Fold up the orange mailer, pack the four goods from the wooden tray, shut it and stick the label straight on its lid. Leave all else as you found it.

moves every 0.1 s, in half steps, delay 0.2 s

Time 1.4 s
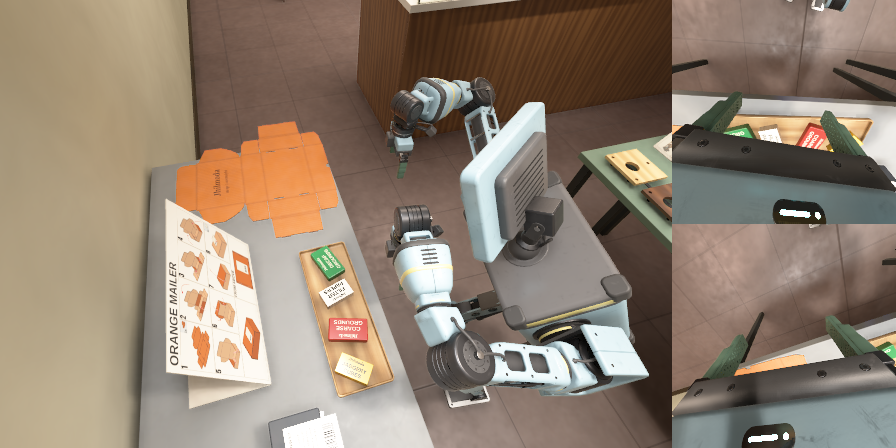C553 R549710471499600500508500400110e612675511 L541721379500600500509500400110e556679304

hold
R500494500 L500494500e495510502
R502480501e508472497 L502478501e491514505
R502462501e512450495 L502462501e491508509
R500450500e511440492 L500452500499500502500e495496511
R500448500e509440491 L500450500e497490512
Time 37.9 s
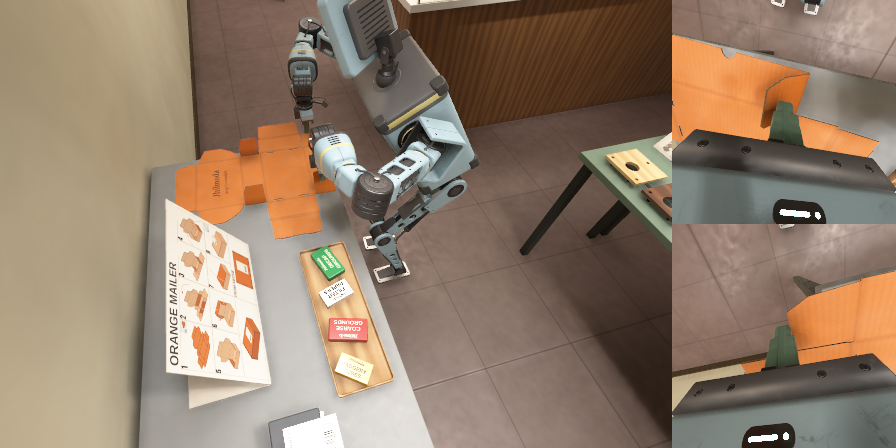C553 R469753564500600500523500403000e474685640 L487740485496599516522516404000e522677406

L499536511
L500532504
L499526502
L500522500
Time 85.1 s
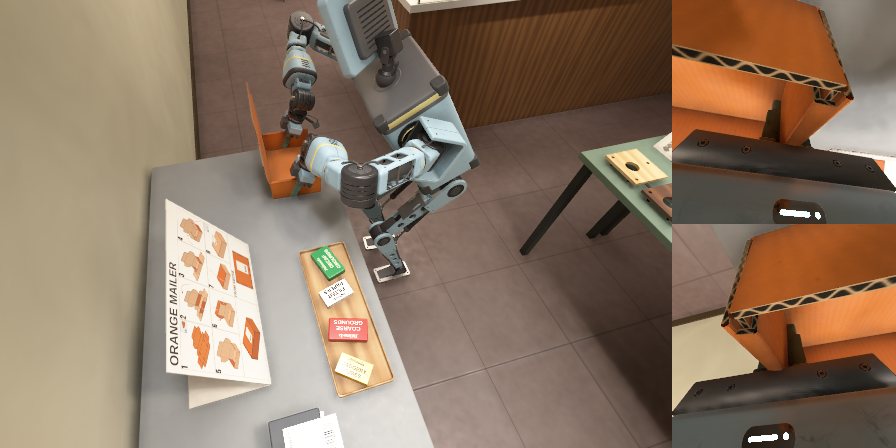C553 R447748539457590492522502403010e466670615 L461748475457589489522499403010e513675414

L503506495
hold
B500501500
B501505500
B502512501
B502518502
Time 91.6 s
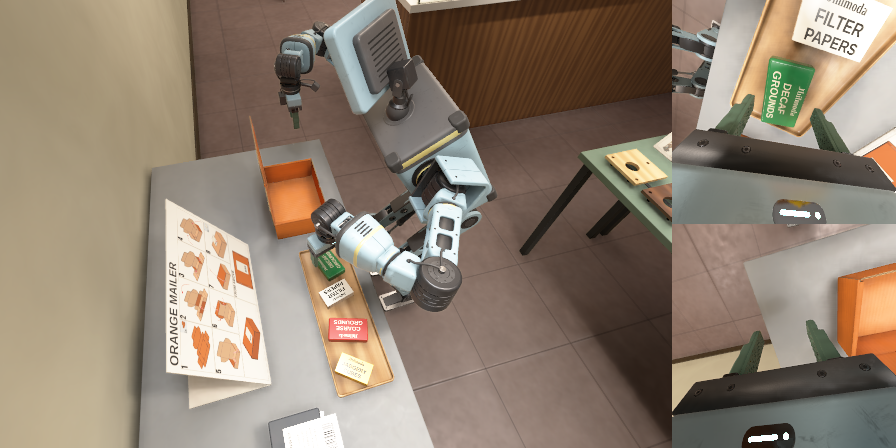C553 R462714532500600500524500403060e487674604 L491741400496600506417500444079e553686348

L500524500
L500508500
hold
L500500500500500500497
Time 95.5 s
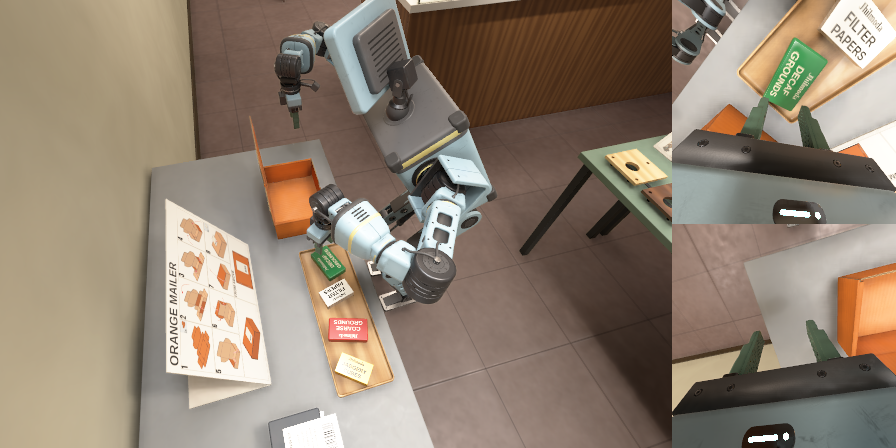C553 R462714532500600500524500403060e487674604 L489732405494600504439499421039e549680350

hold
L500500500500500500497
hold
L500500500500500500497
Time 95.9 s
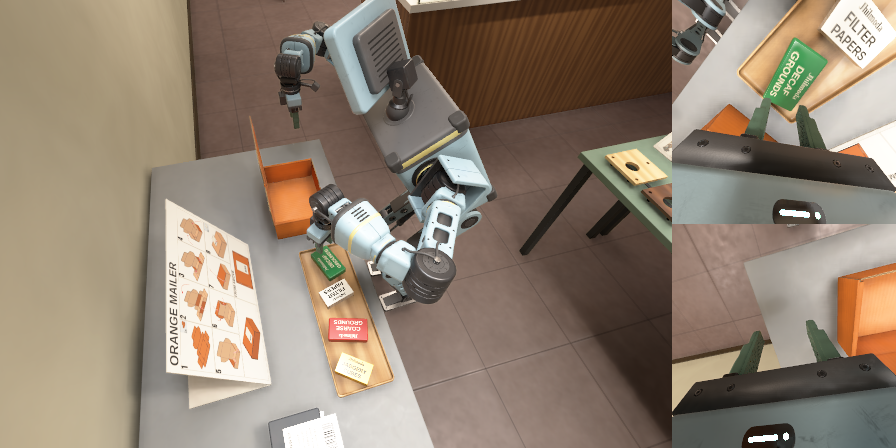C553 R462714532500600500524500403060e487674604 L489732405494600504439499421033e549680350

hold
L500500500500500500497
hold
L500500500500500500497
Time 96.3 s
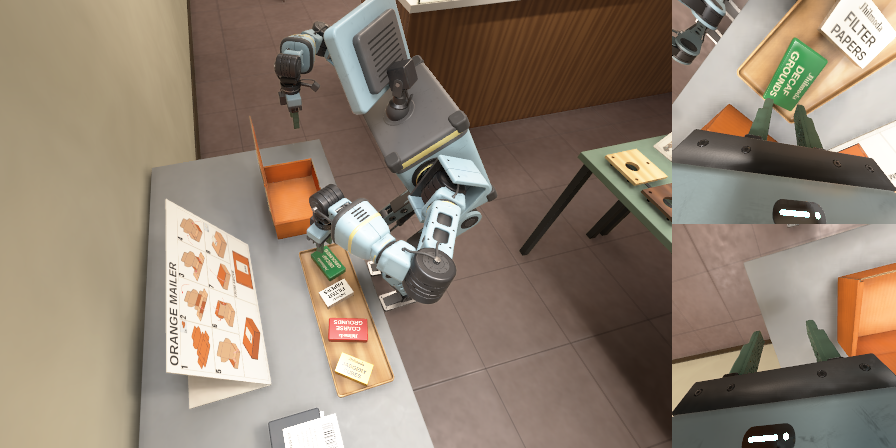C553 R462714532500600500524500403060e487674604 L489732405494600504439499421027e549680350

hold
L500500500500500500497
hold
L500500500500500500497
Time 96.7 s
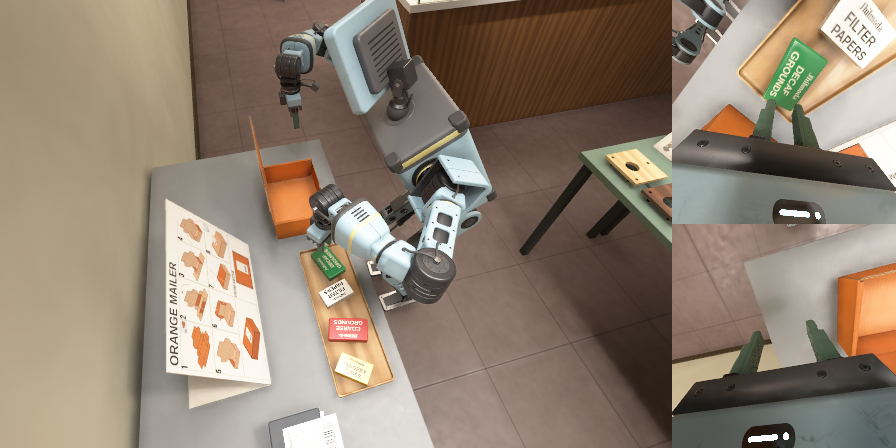C553 R462714532500600500524500403060e487674604 L489732405494600504439499421021e549680350

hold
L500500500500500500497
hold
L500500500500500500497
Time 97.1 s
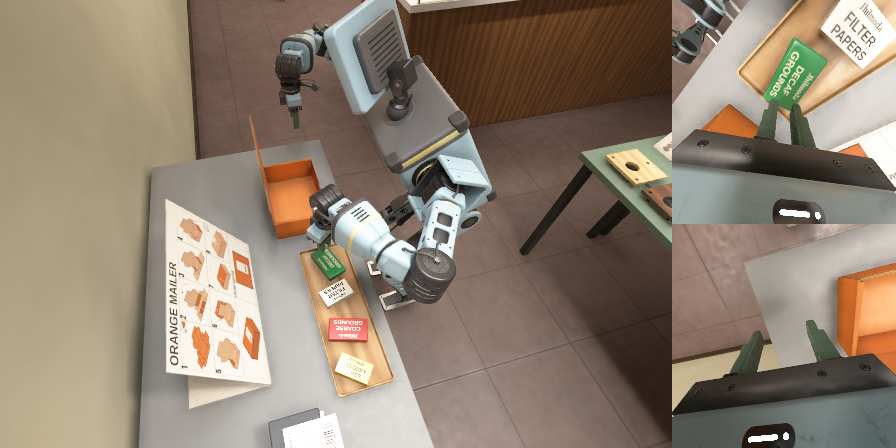C553 R462714532500600500524500403060e487674604 L489732405494600504439499421018e549680350

hold
L500500500500500500540
L502500496500506500540
L504502493500514500540
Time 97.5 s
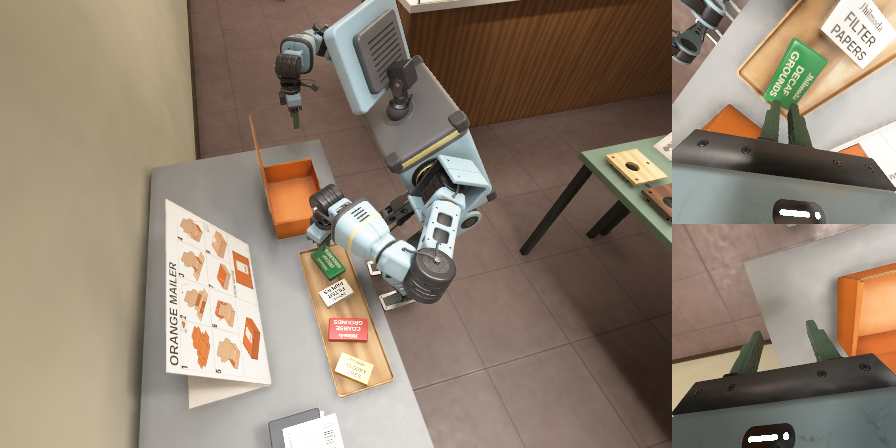C553 R462714532500600500524500403060e487674604 L489732405494600504439499421012e549680350

L505504489500520500540
L506502487500522500536
L506502487501522498500
L505502489501522498500
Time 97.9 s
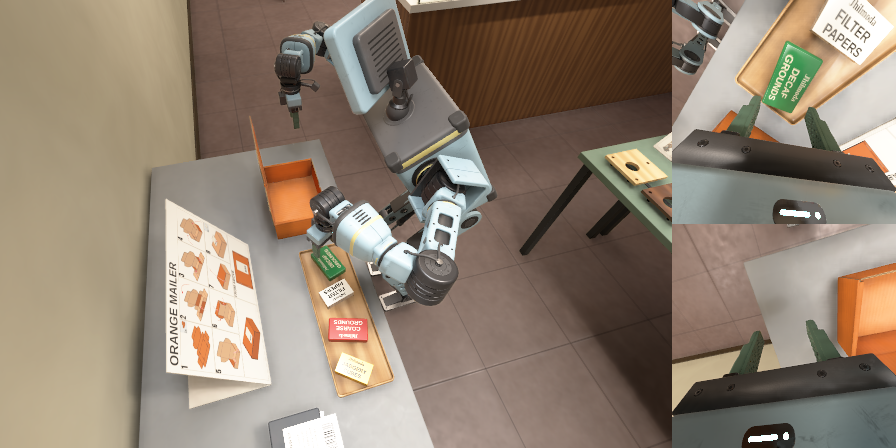C553 R462714532500600500524500403060e487674604 L490733404494600505430499428069e550681350

L505504489500520500500
L505504489500520500500
L504502491500514500500
hold
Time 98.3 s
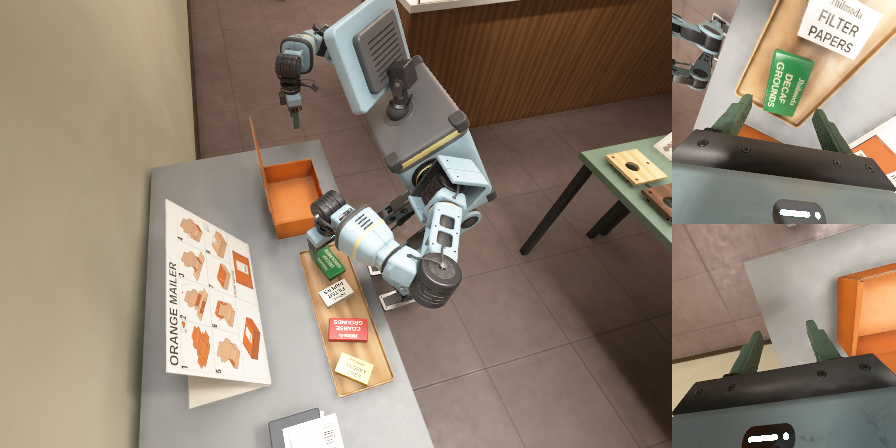C553 R462714532500600500524500403060e487674604 L491733401495600506421500439084e553682348

hold
L500522500500500500494
L502544501
L502556501e498512499
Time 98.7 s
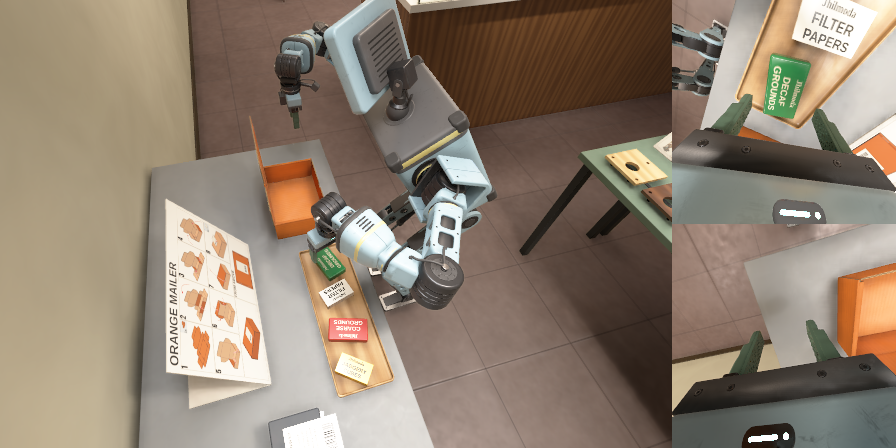C553 R462714532500600500524500403060e487674604 L491734400496600506417500444081e554683348

L500552500500498500500
L500546500
L502542501
L502526501
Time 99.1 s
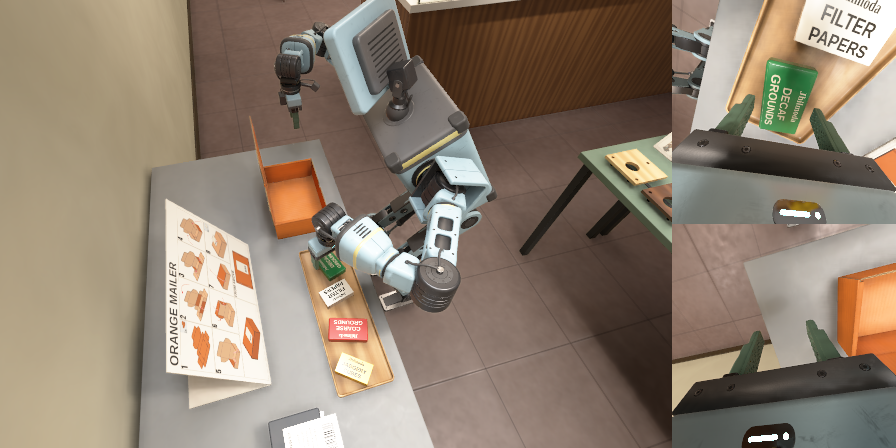C553 R462714532500600500524500403060e486674604 L492745400496600506418500443078e553686348

hold
hold
L500498500500500500476
hold
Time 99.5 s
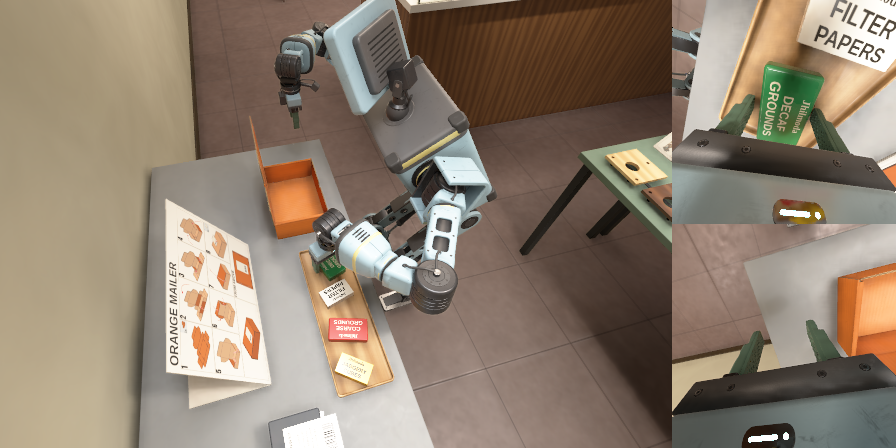C553 R462714532500600500524500403060e487674604 L492750400496600506418500443078e553688348

hold
hold
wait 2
L500478500500500500490
L498456499500498500500
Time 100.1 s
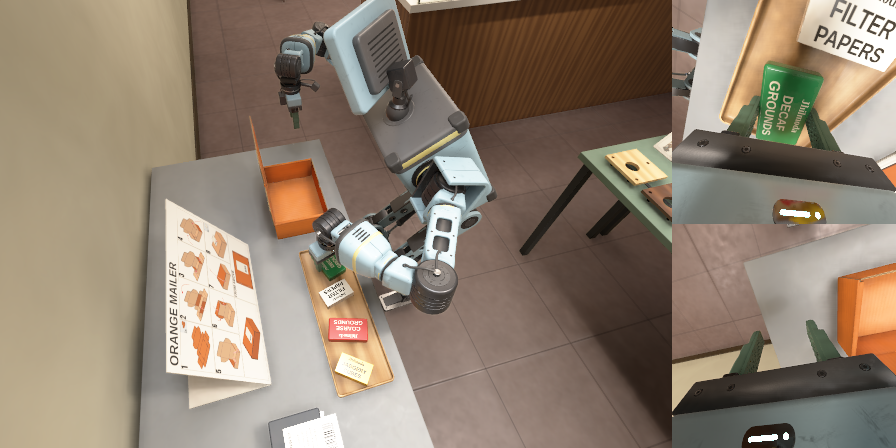C553 R462714532500600500524500403060e487674604 L492750400496600506418500443062e553688348

L496442505500490500500
L495440511500482500500
L492450516500472500500
L490464520498466499500e479472512
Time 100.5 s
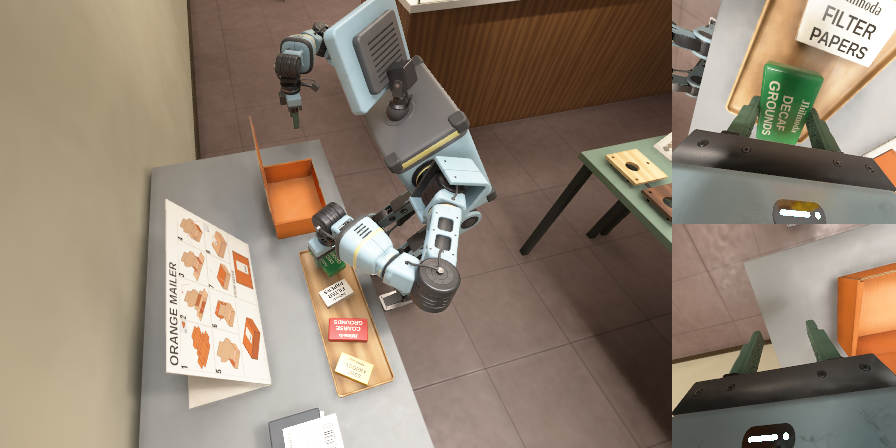C553 R462714532500600500524500403060e486674604 L492744400496600506419500442062e553686348

L489474522498464499500
L489478522500462500500
L490482520502462501500
L490480520500464500500
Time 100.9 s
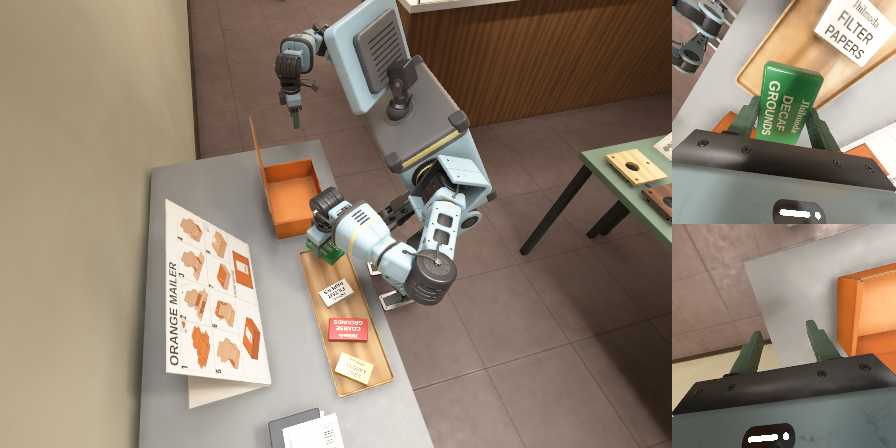C553 R462714532500600500524500403060e487674604 L490733405495600504436500423062e549680350

L489480522500464500500
L489480522500462500500e481474515
L489482522500462500500e480474517
L488480525499464502500
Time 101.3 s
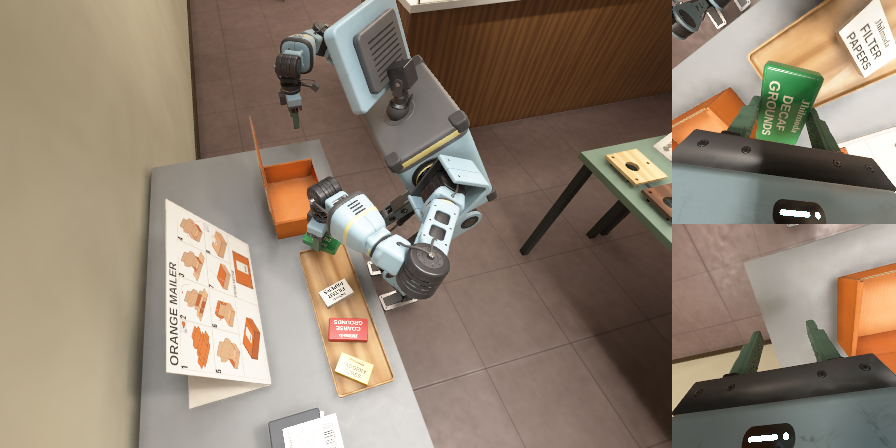C553 R462714532500600500524500403060e487674604 L487729409494600503460500409062e545677352

L484480532499464502500
L481482540500464500500
L474488558500468500500
L465492576500474500500
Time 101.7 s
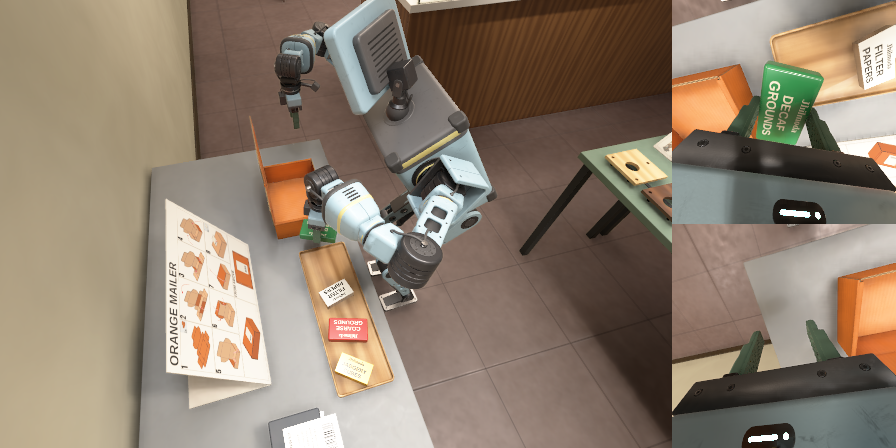C553 R462714532500600500524500403060e487674604 L485725415493600501486500401062e540672356

L459496589500480500500e426470569
L457500597500486500500
L456500599500488500500
L456502599502488501500
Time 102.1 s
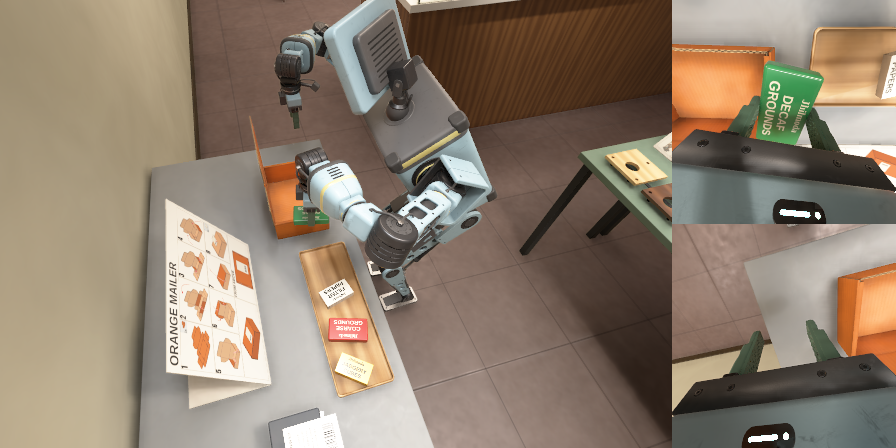C553 R462714532500600500524500403060e487674604 L478723430493600499507500400062e526667368

L457500597501488503500e443490586
L456500599499488502500e447488594
L456502599500488500500e453494597
L458512595502490501500e456506594
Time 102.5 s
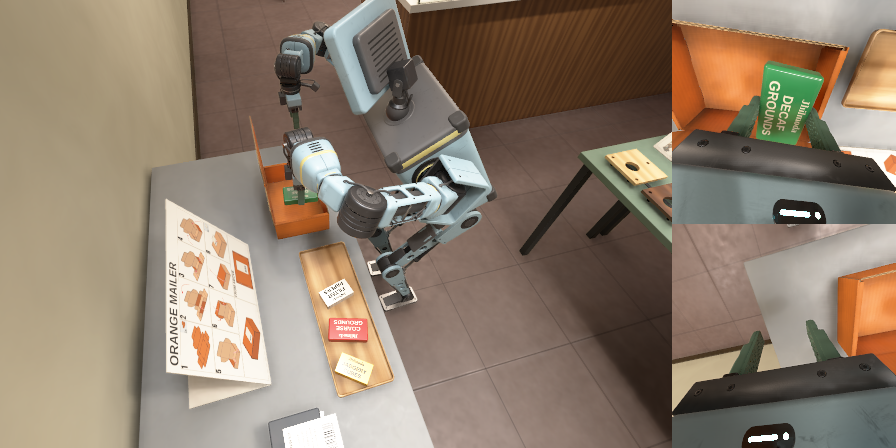C553 R462714532500600500524500403060e486674604 L468723452494600499516500401062e511664386

L466540575502492501500e463520576
L477570551499494502500
L488590525
L496590507
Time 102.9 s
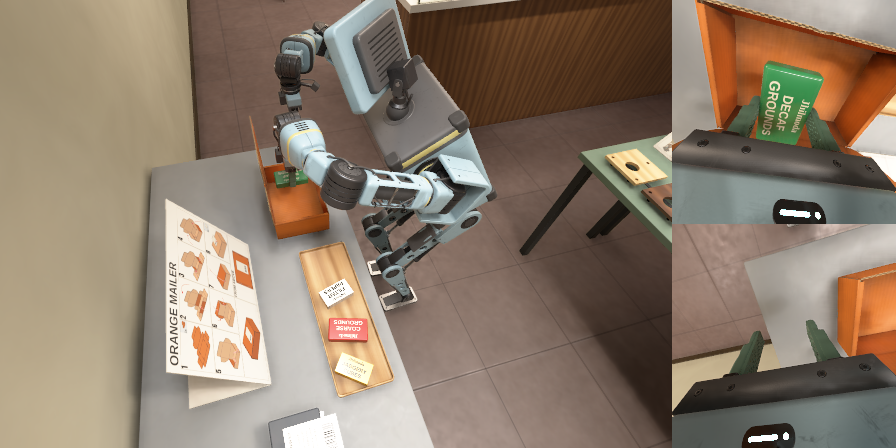C553 R462714532500600500524500403060e487674604 L461725470494600498523500403062e502665406

L501572498502500501500
L501548498
L501534498e496510503
L502528501e497510501
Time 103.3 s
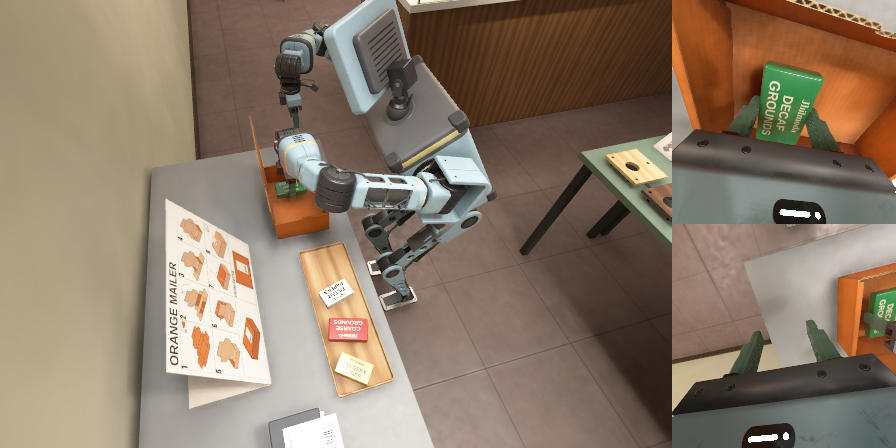C553 R462714532500600500524500403060e487674604 L458745475493600498525500403062e498675409

L502514501e498508499
Le499502502
hold
hold
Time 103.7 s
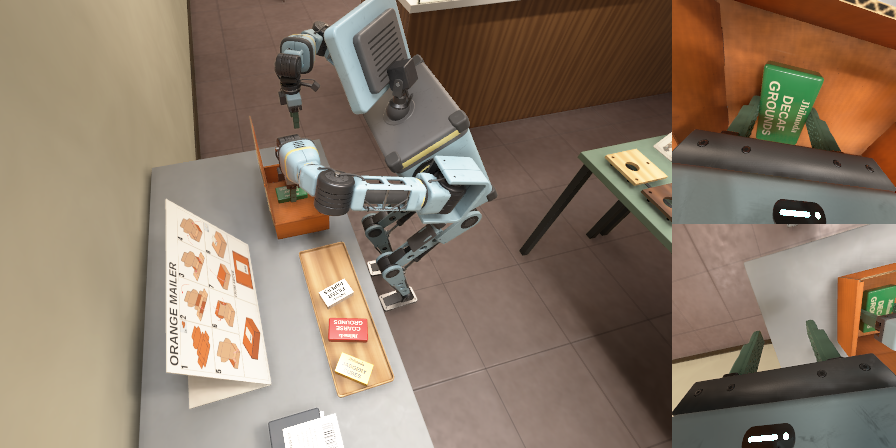C553 R462714532500600500524500403060e487674604 L458750475493600499525500403062e497677409

L500500500500500500500
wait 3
L500500500500500500515
hold
hold
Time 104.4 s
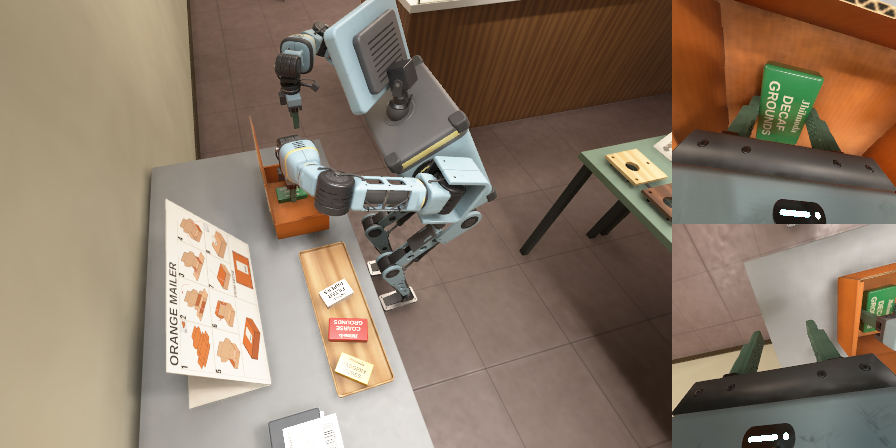C553 R462714532500600500524500403060e487674604 L458750475493600499525501403062e497677409

hold
hold
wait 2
L500484500498500499500
L501464498
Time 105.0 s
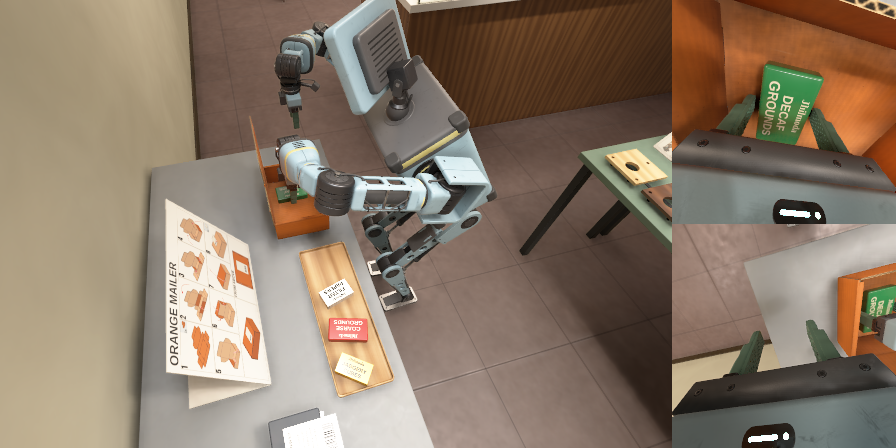C553 R462714532500600500524500403060e487674604 L458750475493600499525501403077e497677409

L500434500
L499414497
L505404485e521448488
L514412467498502499500
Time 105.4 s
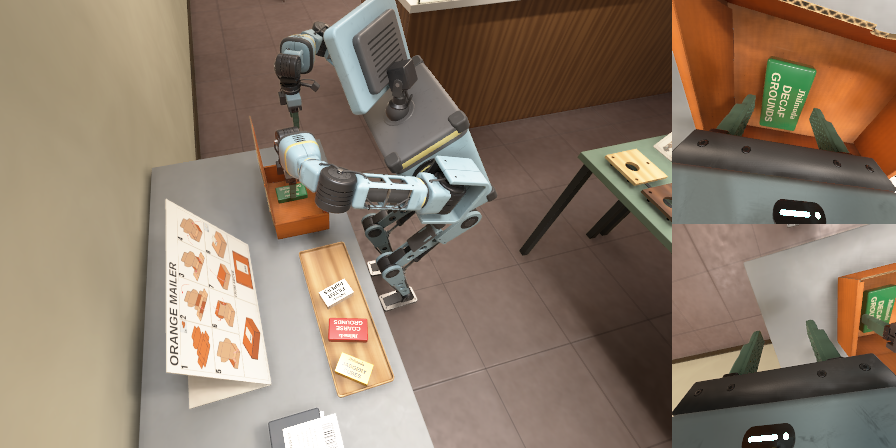C553 R462714532500600500524500403060e487674604 L458740475493600498525500403077e498673409

L526438442
L538472418501504498500
L543492403e546494405
L544498401500504500500e553498406
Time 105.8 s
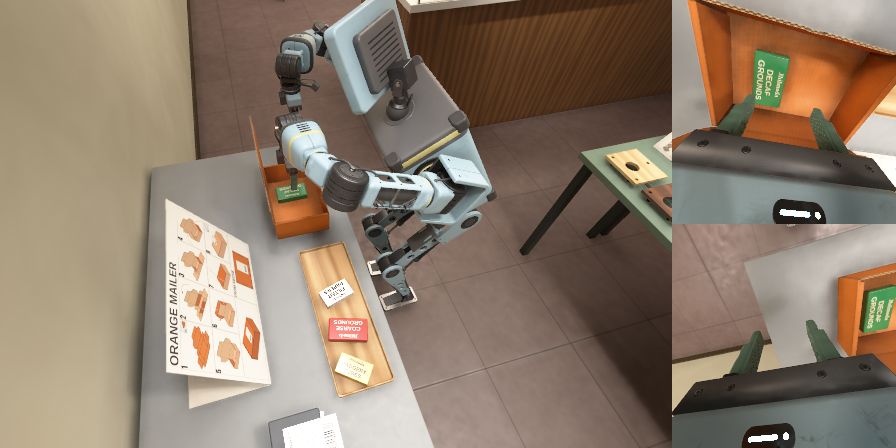C553 R462714532500600500524500403060e487674604 L463724466493600498524500403077e504664402

L543498403e555500414
L542498405498504499500e561504416
L544500401499504497500e567510417
L544500401501504498500
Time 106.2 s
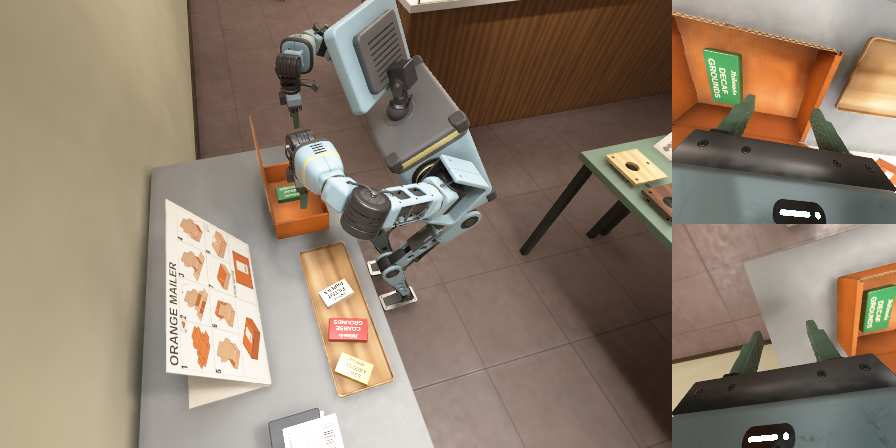C553 R462714532500600500524500403060e487674604 L472723444493600499522500402077e515663382

L544498401500504500500
L543500403498504499505
L541504402498504499500e581528439
L537508402500506500500e584530445
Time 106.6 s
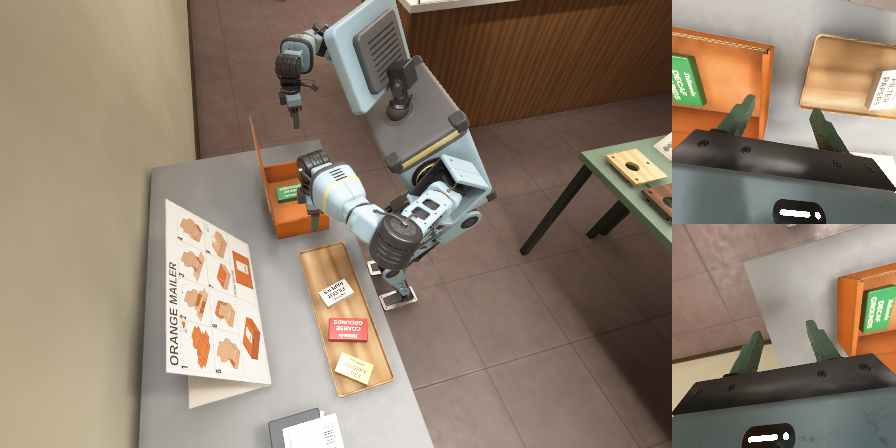C553 R462714532500600500524500403060e487674604 L481723423493600499518500402077e530667364

L533512400500508500500e583534454
L532516398499508497500e583538458
L532516398499508497500e578540467
L532516402500508500500e580542472
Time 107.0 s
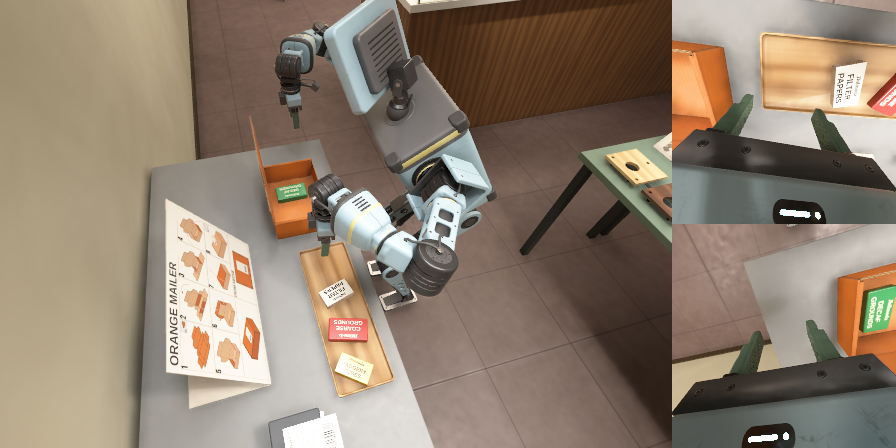C553 R462714532500600500524500403060e487674604 L489725401493600499513500401082e549674352

L531516400500506500500e578544478
L531516400500506500500e570550483
L531516400498508499500e568544489
L531516400498508499500e563532495
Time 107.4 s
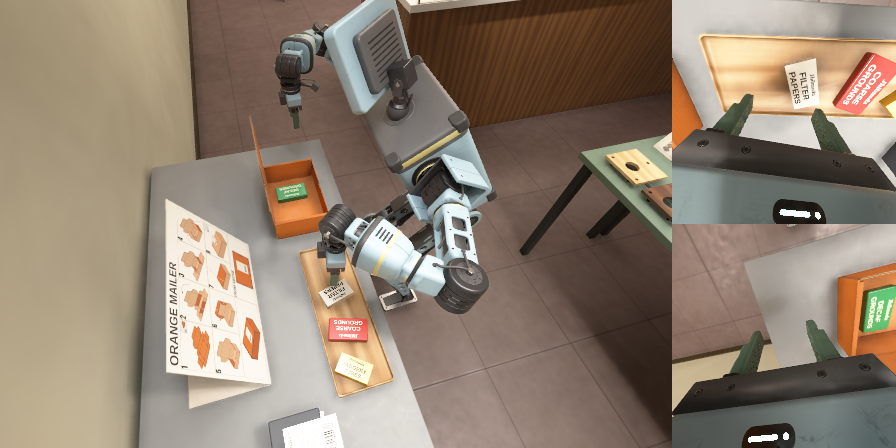C553 R462714532500600500524500403060e487674604 L495728382493600500508501400082e566683345

L529514403500508500500
L531514404500508500500
L526512419498506499500
L519510438498504499500
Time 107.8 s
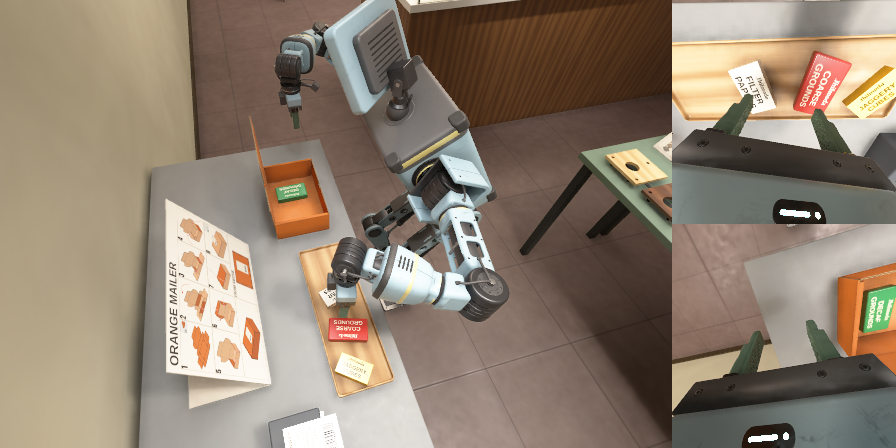C553 R462714532500600500524500403060e487674604 L502731361493600500503501400082e580691344

L510506465
hold
hold
hold
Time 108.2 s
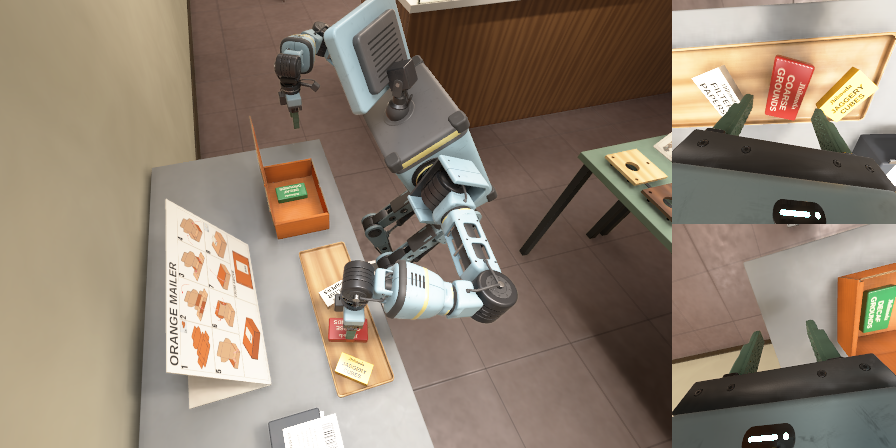C553 R462714532500600500524500403060e487674604 L506734347493600500499500400082e586694344

hold
L499522497499502502497
L497544496499504502500
L497554496
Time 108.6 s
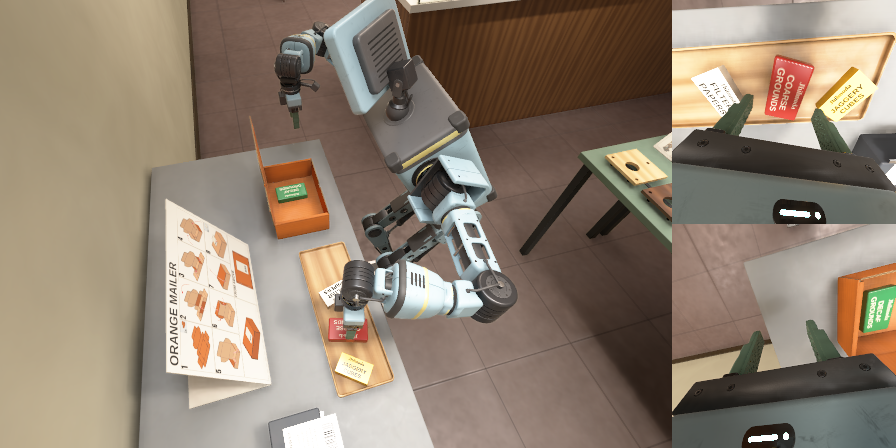C553 R462714532500600500524500403060e487674604 L506734347493600500499500400081e586694344

L497552496
L499548497
L500542500
L502526501
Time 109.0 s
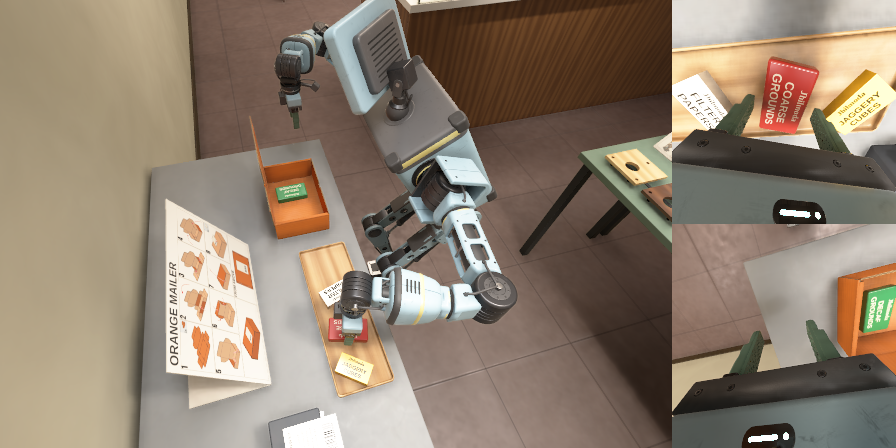C553 R462714532500600500524500403060e487674604 L505745346493600500497500400079e587696344

hold
L500500500
L500498500500502500496
hold
L500500500
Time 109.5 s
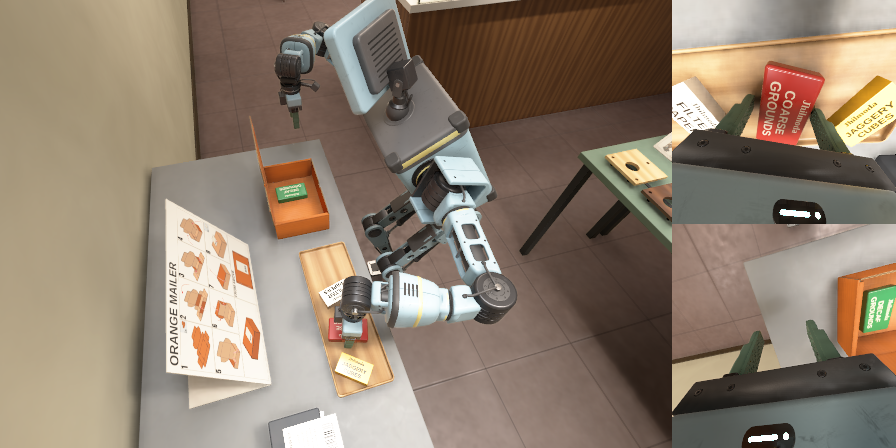C553 R462714532500600500524500403060e487674604 L506750346493600500497499400079e587697344

L500500500500500500496
hold
L500500500500500500496
hold
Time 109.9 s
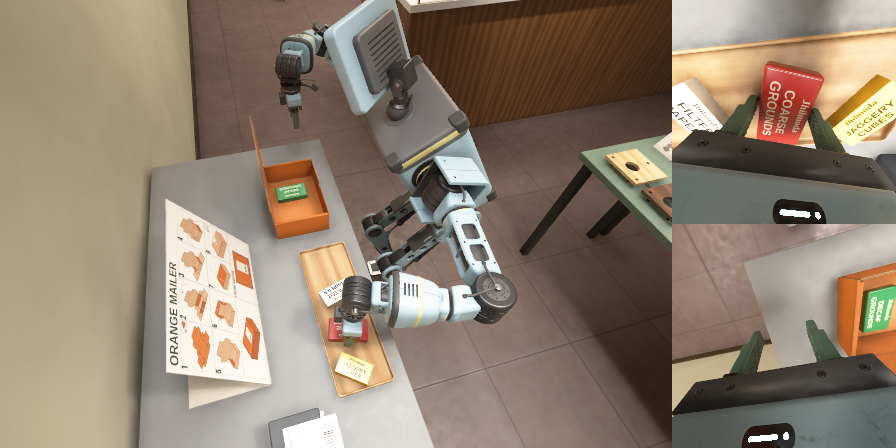C553 R462714532500600500524500403060e487674604 L506750346493600500497499400071e587697344

L500500500500500500496
hold
L500500500500500500496
hold
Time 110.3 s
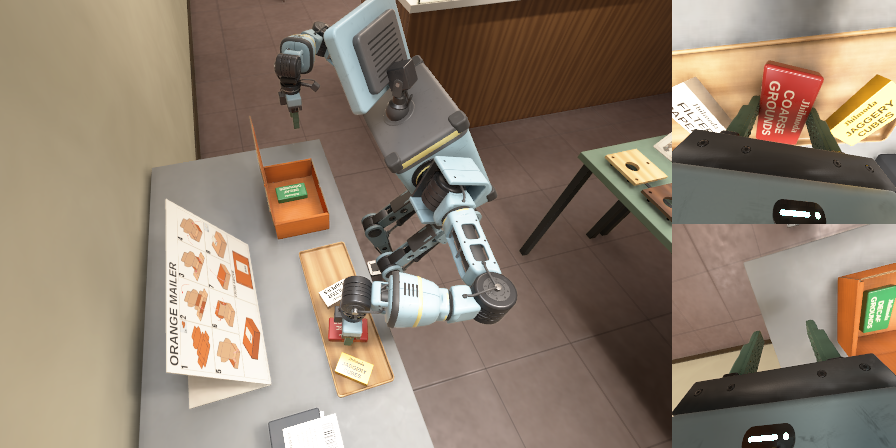C553 R462714532500600500524500403060e487674604 L506750346493600500497499400063e587697344

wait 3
L500478500
L499456502
L495442511500498500500
L490440526500496500500
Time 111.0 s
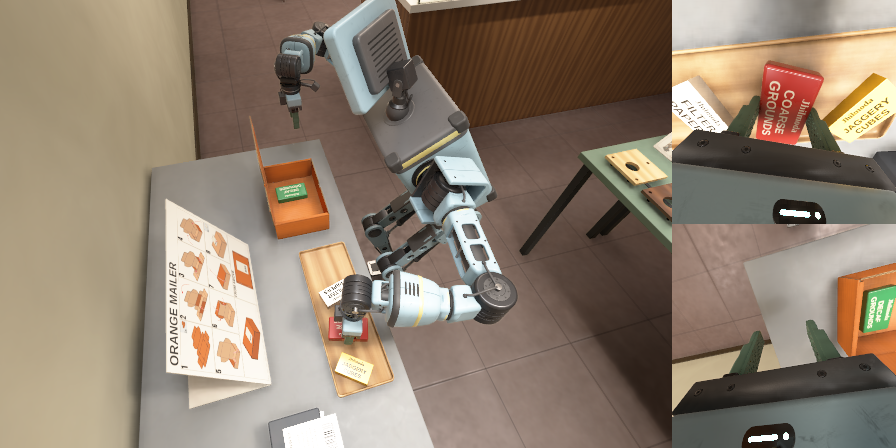C553 R462714532500600500524500403060e487674604 L506747346493600500497500400062e587697344

L481452557500494500500
L475468583500492500500e461476499
Re501494498 L471476597500492500500e452470499
L466478601500490500500e444466501
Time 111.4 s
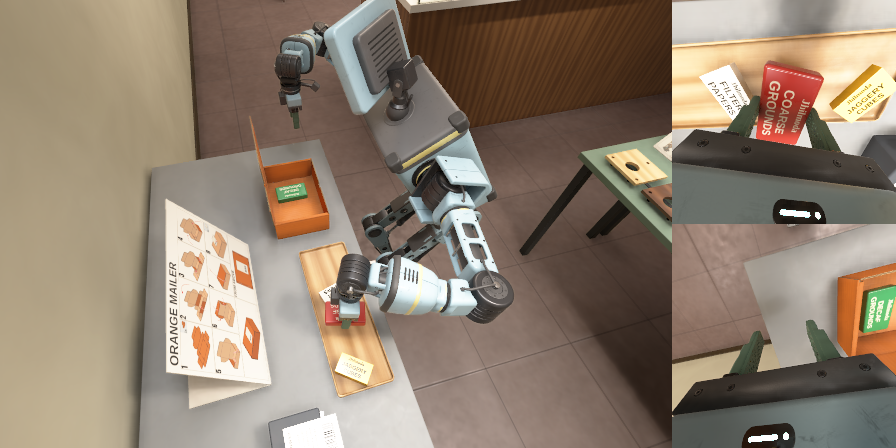C553 R462714532500600500524500403060e487674604 L503736355493600499500499400062e583694344

L468478602503490499500
L469476600502490501500
L469478600500490500500
L469480600500492500500
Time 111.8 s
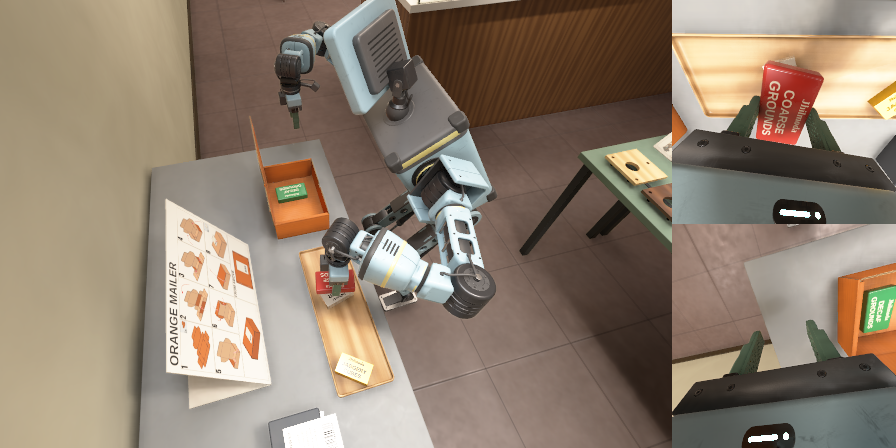C553 R462714532500600500524500403060e487674604 L497731374493600499507500400062e571687344

L467480600502492501500e421460526
L466478601502490501500e419454534
L466478601500490500500
L464482601500490500500
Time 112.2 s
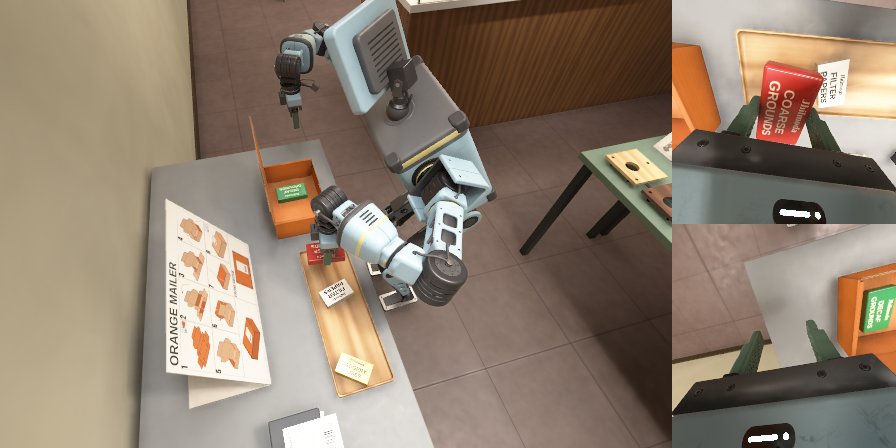C553 R462714532500600500524500403060e487673604 L489726398493600499514500401062e554680349

L458486600502492501500
L453492597502494501500e417470562
L450498594502496501500e420474568
L448500593500496500500e422482573
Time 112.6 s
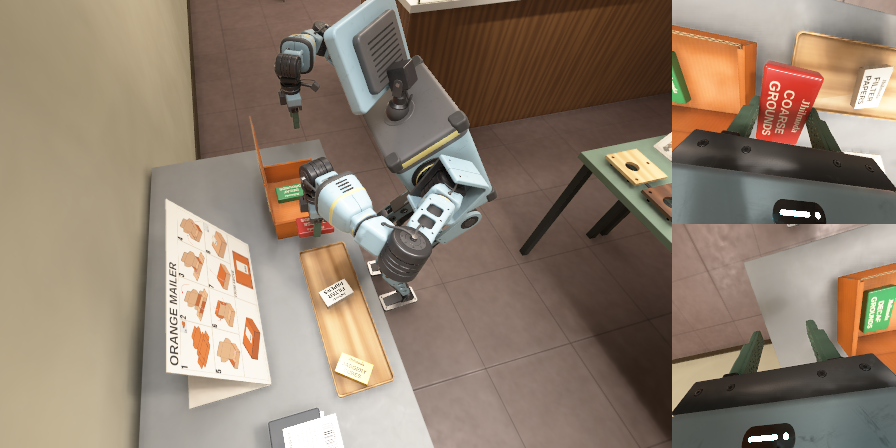C553 R462714532500600500524500403060e487673604 L481722420493600499521500402062e535672359

L445504594500496500500e425486581
L446510592502496501500
L459538571501496503500
L474570549
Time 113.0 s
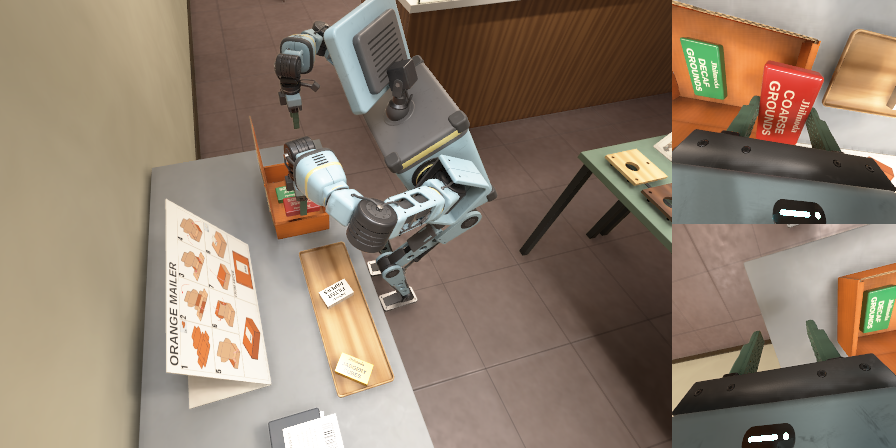C553 R462714532500600500524500403060e487673604 L470723441494600498524500403062e518667375

L487590522
L497590505e483540503
L503572499e492528498
L503550499
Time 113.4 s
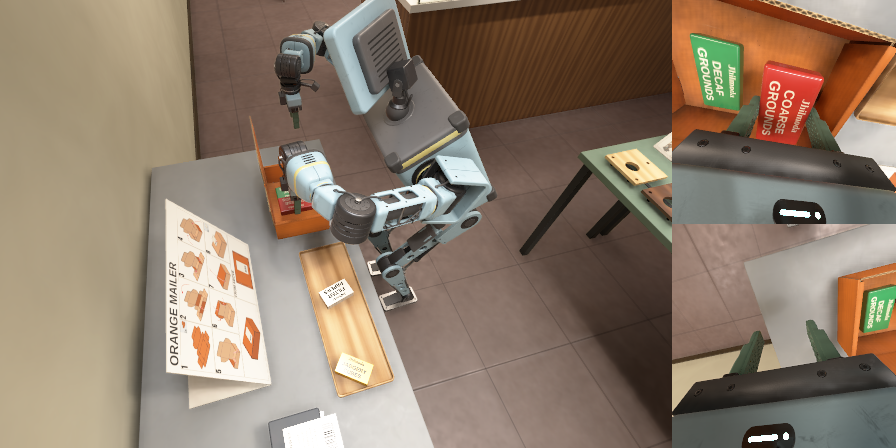C553 R462714532500600500524500403060e487673604 L465738450493600498526500403062e508673385

L500534500
L500526500
L500516500
hold
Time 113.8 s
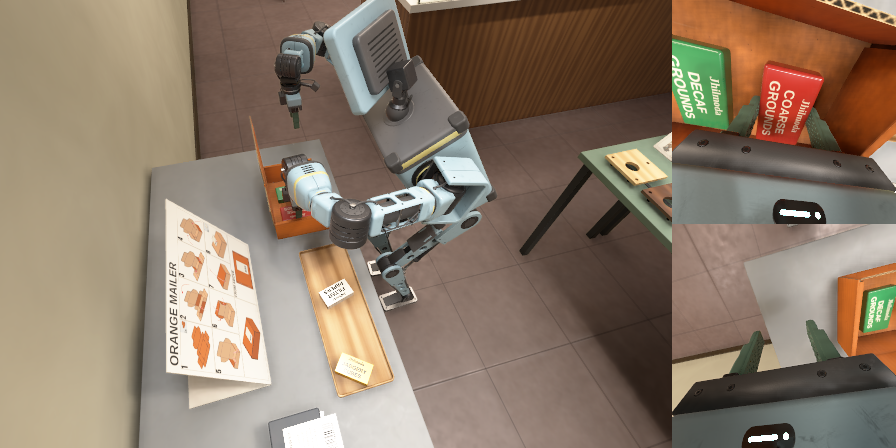C553 R462714532500600500524500403060e487674604 L465749450493600498525500403062e507678385

hold
L500502500500500500515
hold
hold
hold
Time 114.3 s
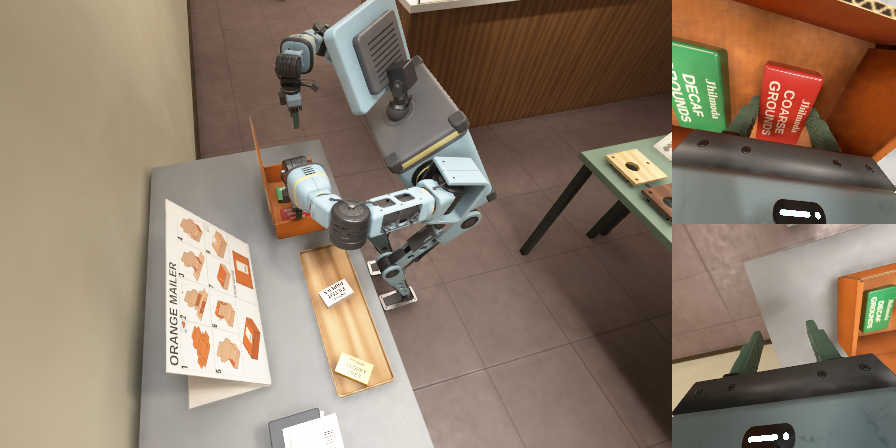C553 R462714532500600500524500403060e487674604 L465750450493600498525500403063e506679385

hold
hold
L500486500
L500464500
L498436499
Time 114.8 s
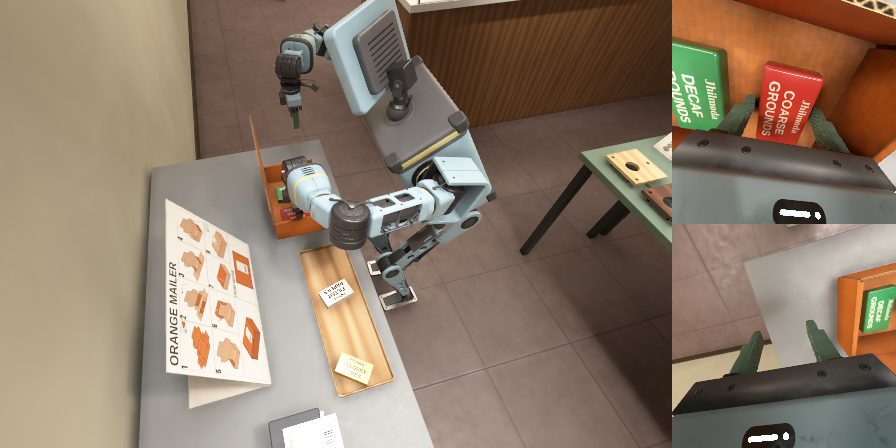C553 R462714532500600500524500403060e487674604 L465750450493600498525500403077e506679385

L498412499e513458500
L506404487500498500500e521452494
L515408469e533454478
L529432445501496498500e546470456
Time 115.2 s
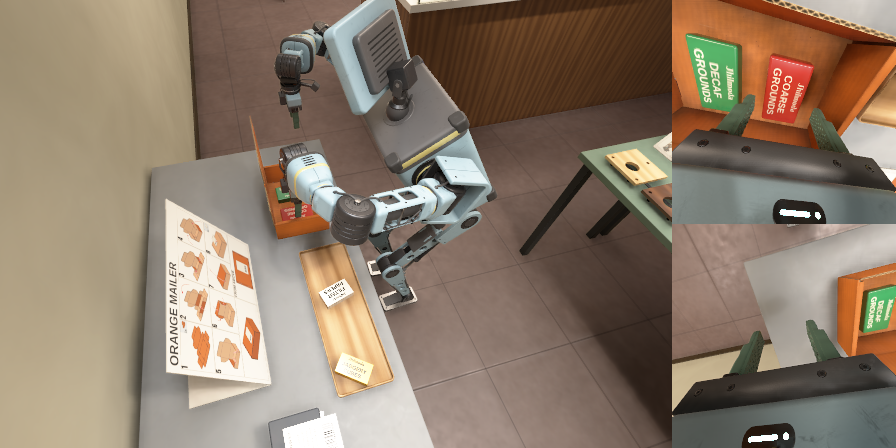C553 R462714532500600500524500403060e487673604 L465738450493600499525500403077e508674385

L543466421501494498500e559490433
L551490409500492500500e568504424
L554496404498492499500e574508425
L554500404498492499493e579514429
